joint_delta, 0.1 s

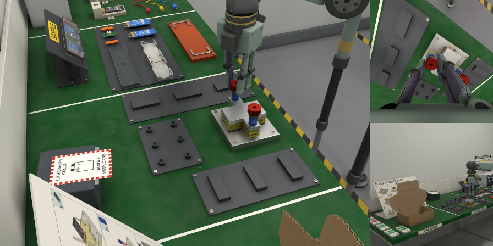R joints 25 104 -75 113 -71 97 -131, 578 242 99, 0 0 -100, -68 74 0, 27. Torso joints 575. Base. Camera 758 946 589, -6 -76 -65, -99 11 -3

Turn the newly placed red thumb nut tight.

R509535478501521465776491 B500500500
